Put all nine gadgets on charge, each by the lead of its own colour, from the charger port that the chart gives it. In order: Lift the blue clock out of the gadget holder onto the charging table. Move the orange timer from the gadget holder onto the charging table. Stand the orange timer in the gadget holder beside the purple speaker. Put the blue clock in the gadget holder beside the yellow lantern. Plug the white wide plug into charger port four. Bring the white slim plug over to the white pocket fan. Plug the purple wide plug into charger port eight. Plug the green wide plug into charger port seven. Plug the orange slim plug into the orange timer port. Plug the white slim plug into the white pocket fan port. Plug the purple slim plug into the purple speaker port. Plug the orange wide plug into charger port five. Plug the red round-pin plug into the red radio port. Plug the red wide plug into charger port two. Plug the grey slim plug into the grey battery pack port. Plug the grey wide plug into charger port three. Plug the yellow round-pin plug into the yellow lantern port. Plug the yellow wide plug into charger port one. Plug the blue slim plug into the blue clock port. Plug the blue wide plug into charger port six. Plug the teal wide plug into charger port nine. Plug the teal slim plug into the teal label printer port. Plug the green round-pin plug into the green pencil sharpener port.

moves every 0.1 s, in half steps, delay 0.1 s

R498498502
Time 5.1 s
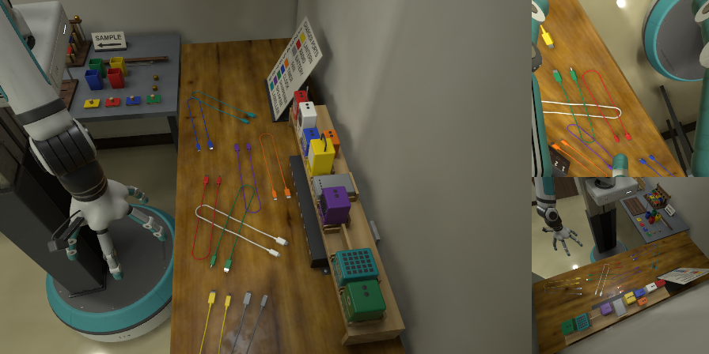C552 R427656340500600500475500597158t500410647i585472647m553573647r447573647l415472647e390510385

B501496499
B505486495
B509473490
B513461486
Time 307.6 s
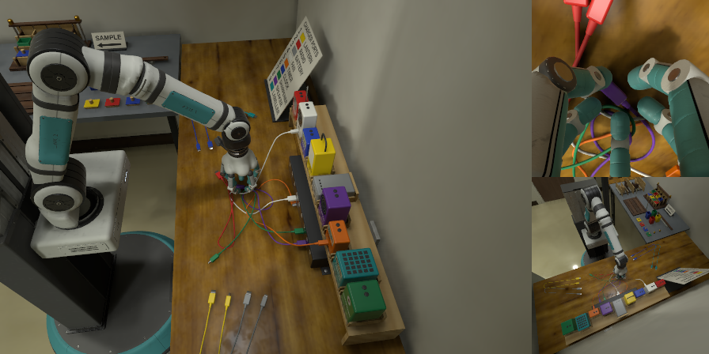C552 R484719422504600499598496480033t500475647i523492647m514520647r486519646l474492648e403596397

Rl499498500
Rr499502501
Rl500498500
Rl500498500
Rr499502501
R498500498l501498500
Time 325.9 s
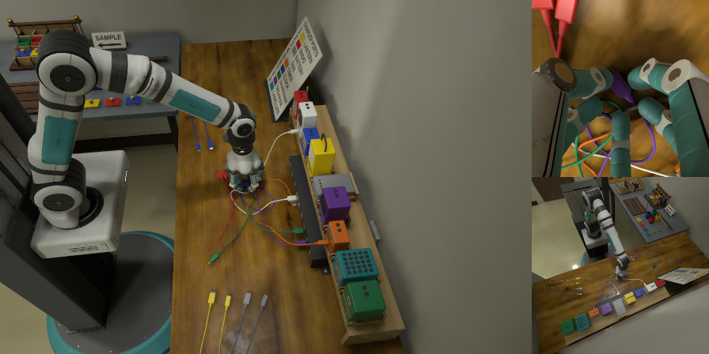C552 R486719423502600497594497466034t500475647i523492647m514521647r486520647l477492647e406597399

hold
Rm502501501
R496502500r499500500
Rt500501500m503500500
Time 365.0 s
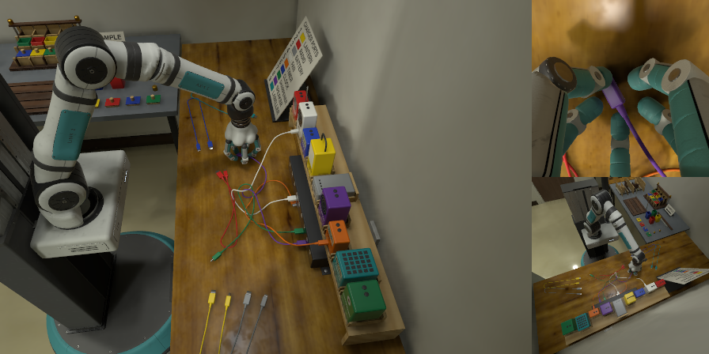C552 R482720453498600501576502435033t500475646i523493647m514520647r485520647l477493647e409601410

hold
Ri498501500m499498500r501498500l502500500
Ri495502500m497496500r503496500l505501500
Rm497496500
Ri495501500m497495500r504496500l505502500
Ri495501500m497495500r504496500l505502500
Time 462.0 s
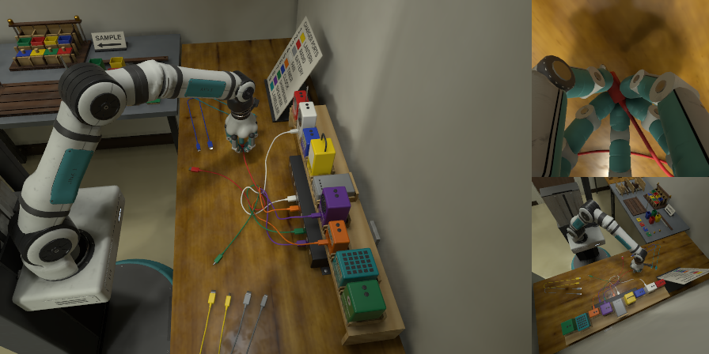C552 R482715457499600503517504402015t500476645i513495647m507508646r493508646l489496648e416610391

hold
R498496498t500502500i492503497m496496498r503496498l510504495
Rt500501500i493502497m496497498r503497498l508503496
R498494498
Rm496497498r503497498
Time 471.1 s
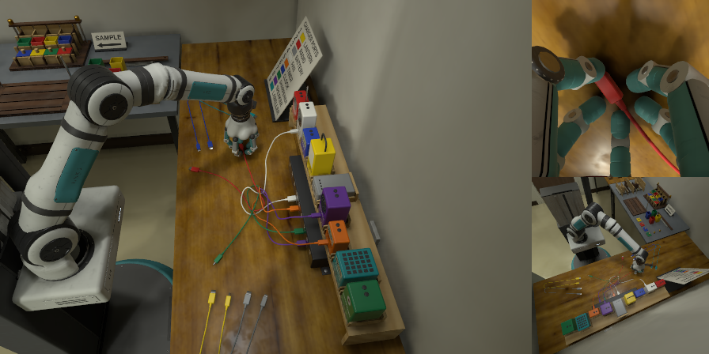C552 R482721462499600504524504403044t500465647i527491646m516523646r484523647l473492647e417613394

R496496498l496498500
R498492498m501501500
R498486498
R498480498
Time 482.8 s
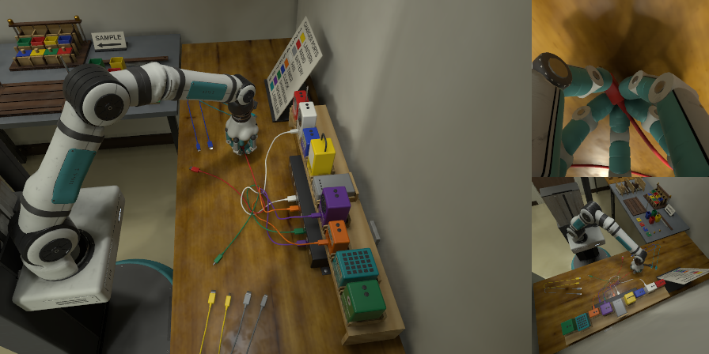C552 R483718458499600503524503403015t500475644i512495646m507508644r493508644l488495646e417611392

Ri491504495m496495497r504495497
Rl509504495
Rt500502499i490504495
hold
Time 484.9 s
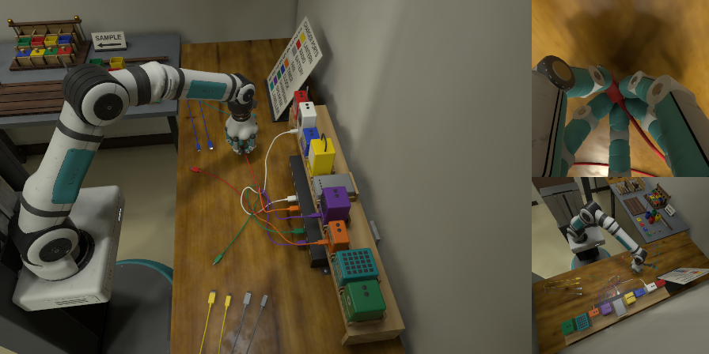C552 R483717458499600503524503403015t500475646i512495648m507509646r493508646l487495647e416611392

hold
Rt500503498i490504495m495494497r505495497l510504495
Rt500504498i489504494m494493496r506494496l511504494
R500496498i488504494r506494496l511504494
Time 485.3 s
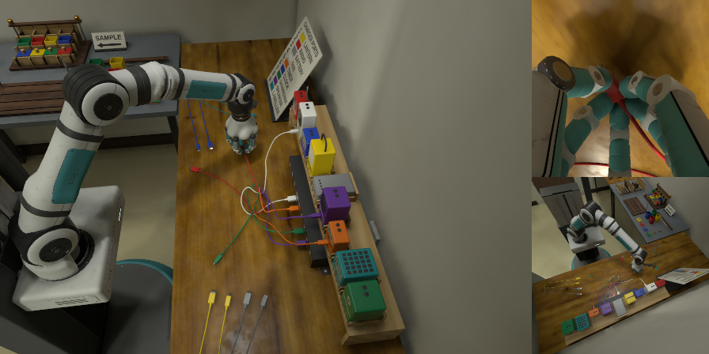C552 R483717458499600503524503403014t500476646i512496648m506508646r493508646l488495648e417611392

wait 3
Rt500505498i488505493m494493495r506493495l512505493
hold
Ri487505493
R498498498l513505493
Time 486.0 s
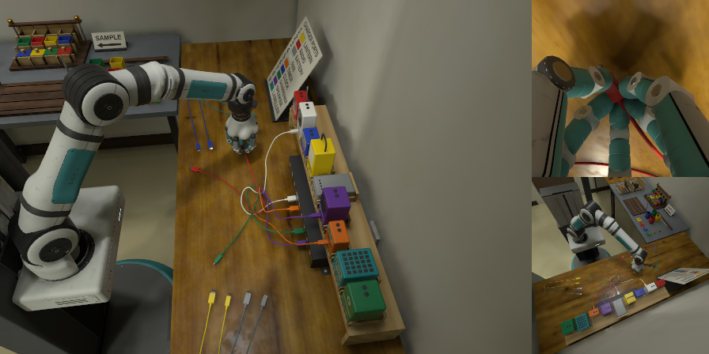C552 R483717458499600503524503403013t500476646i511496648m506508646r493508646l488496648e417611392

hold
hold
hold
R498504498
R498512498
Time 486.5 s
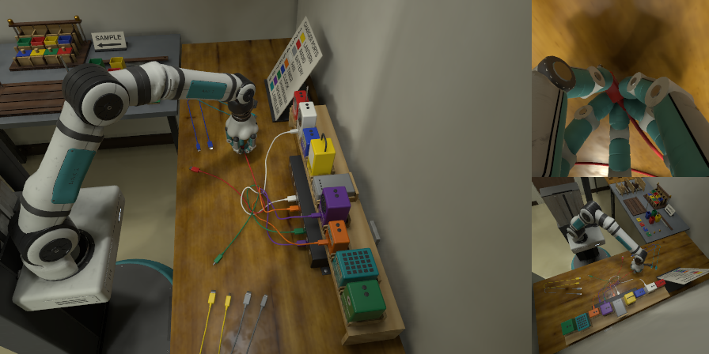C552 R483717458499600503524503403013t500476646i511496648m506508646r493508646l488496648e417611392

R498512498i488504493l512504493
R498508498
R498504498
hold
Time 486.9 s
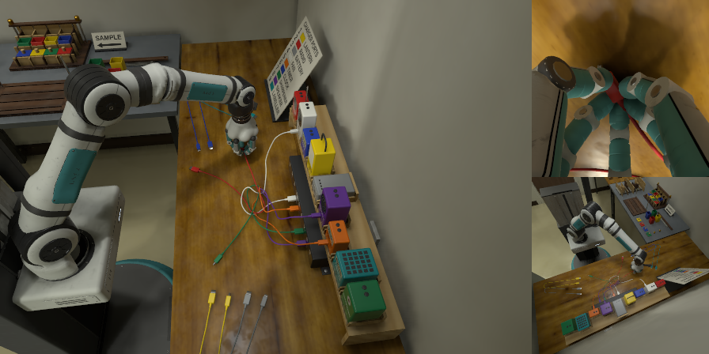C552 R483719458499600503524503403013t500476646i511496648m506508646r494508646l488496648e417611392

Rm495493496r505494496l511504494
hold
Ri489504494
R498500498t500502499i495502496m499498498r502499498l505502496
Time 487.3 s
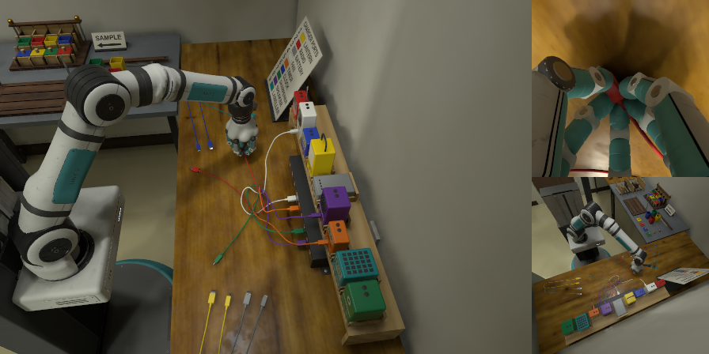C552 R483720458499600503524503403014t500476646i512496648m506508647r493508646l488496648e417611392

R498498498t500499500i506498498m505507499r496507499l495498498
Rt500497501i513496499m509512500r492513500l488496499
Ri514495499m509513500r491513500l487496499
Rt500497501r493510501
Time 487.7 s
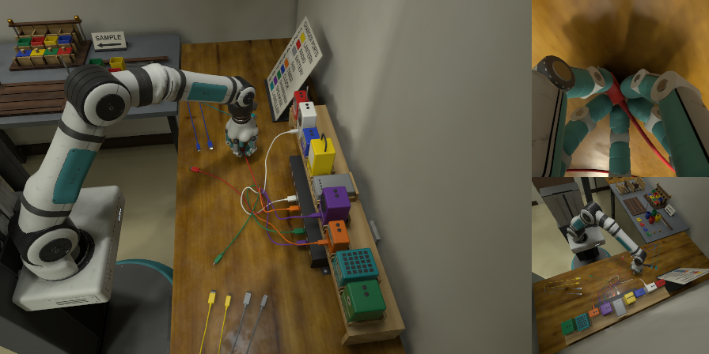C552 R483720458499600503524503403027t500475646i519494646m511516646r489516646l481494646e417611392

Rt500500501i503499501m502503501r498503501l496499501
R498494498t500498501i502499501m501502501r499502501l497499501
R498490498t500497500i502500500m501501500r499501500
R500474498t500493500i505499500m503504500r497504500l495498500
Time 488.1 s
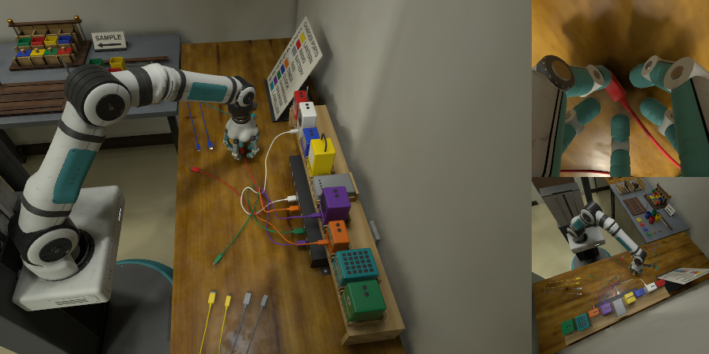C552 R483719458499600503524503403038t500473647i526491647m516522647r484522647l474492647e417611392

R500458500t500499500i501500500m501500500r500501500l500500499
R500446500t500498500i503499500m502502500r498502500l497499500
R498446498t500497500i504498500m503504500r497503500l496499500
R498466498
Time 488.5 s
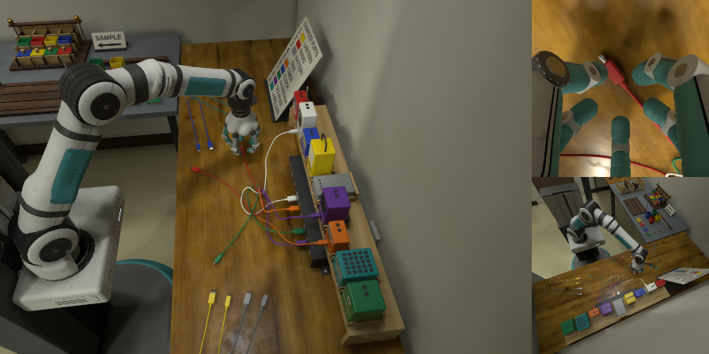C552 R483710458499600503524503403044t500469647i529491647m518524647r482524647l471491647e415608390

R498488498i503499500m502503500
hold
Rr500501500
R498500498t500502500i498501500m499498500r501499500l502500500
R498516498498500500500t500504498i495502498m497496498r503496498l505501498
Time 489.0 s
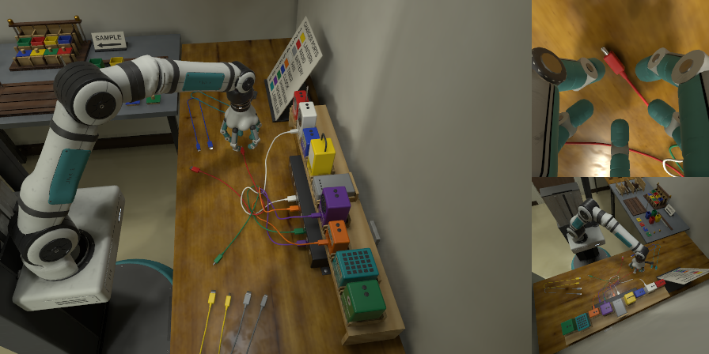C552 R483708458499600503524503403052t500466647i532489647m520528647r480527647l468490647e414608390

R498536498496500500500t500502500i498501500m499499500r501499500l501500500
R498540498
R498532498
R498524498500500498500
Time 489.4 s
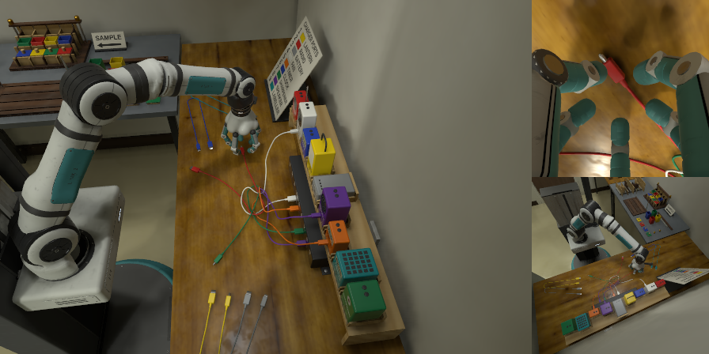C552 R482715458499600501524501403048t500468647i530490647m519526646r481526646l470490646e416611392

R498518498
R498514498
R500510498
R500508498
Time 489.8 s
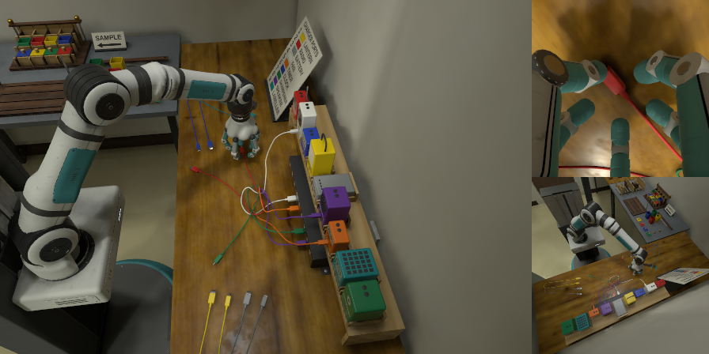C552 R482719458500600501524501403048t500468647i530490647m519526647r481526647l470490647e417612393

R498508498
R498508498
R498508498
Rt500499500
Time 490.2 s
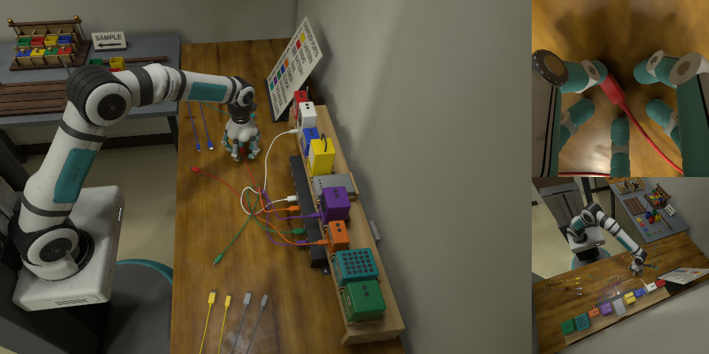C552 R483721458500600502524502403048t500469646i530490647m519526647r481526647l470490647e417612393

hold
hold
Ri496501500m498497500r502497500l503501500
R498504496500500500500t500498501i495502500m497496500r503496500l505502500
Ri495502500m497496500r503496500
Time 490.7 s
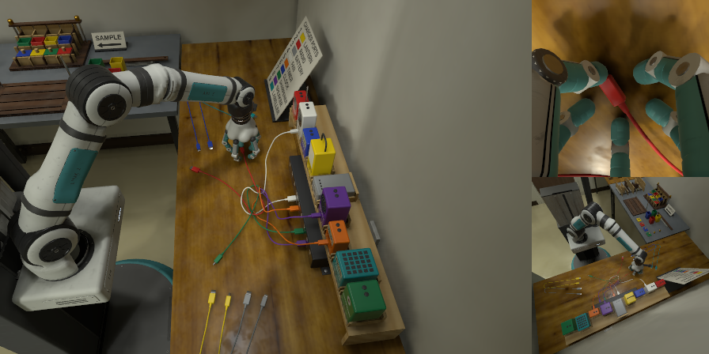C552 R483721458500600503524503403044t500469646i527492647m517524647r483523647l472491647e417612393

Ri495502500m497496500r503496500l505502500
R498504496i494501500m497496500r503496500l505502500
Ri494501500m497496500r503496500l505502500
R498506496i494502500m497496500r503496500l505502500
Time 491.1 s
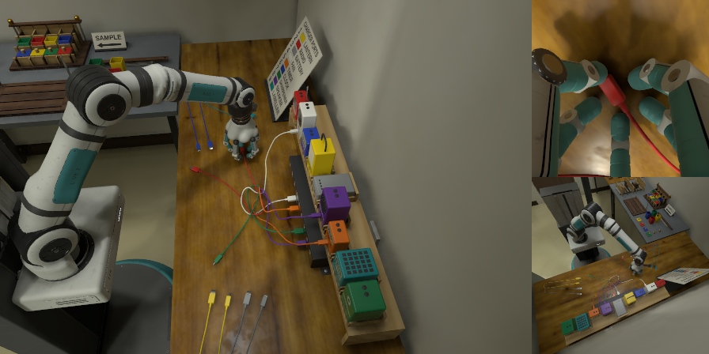C552 R483721458500600503524503403037t500469646i521493647m514519647r486519647l478493647e417612393

R498506496500500500500i494502500m497496500r503496500l505502500
Ri494502500m497496500r503496500l505501500
R498506496500500502500i494502500m497496500r503496500l505501500
Ri496501499m497496500r503496500l506502500
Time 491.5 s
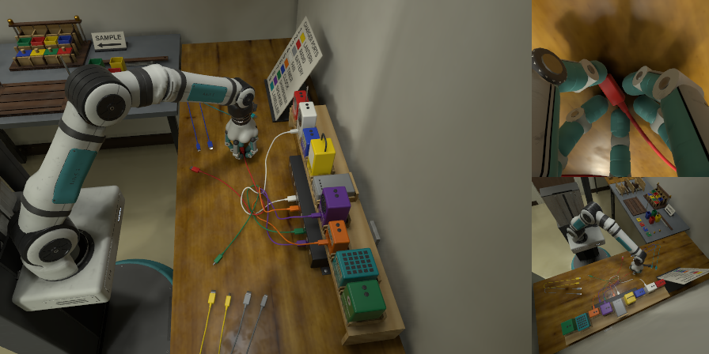C552 R483721458499600503524503403030t500468646i515495647m511515647r489515647l483494647e418612393

R498506496500500500500m497496500r503496500
Rt500501500i496501498m498498499r502498499l503501498
Rt500502500
R498506498m499499499r501499499
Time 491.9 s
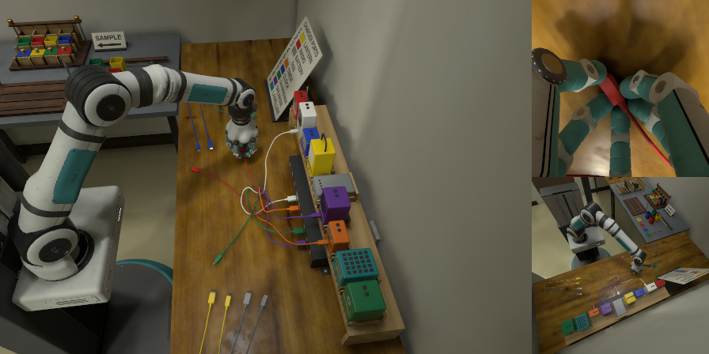C552 R483721458499600504525504403025t500468646i512496646m508512646r491512646l486496646e417612392

Ri497501499
Rt500502500i495501498m499498499r501498499l503501499
R498504494504500502500t500503499i494502497m498498498r502497498l504501498
R498504494510500502500m498498498r502496498l505501498
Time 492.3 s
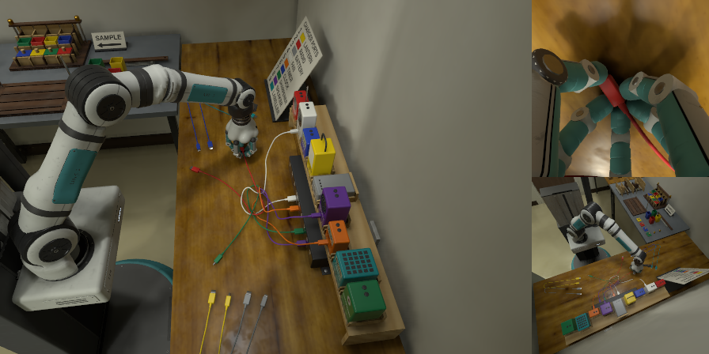C552 R483721458499600506524506403023t500469646i511497646m508511645r491512646l486496646e418611392

R498502492512500504500
R498502494512500504500m499498499
R498502494512500504500
R498500494514500502500
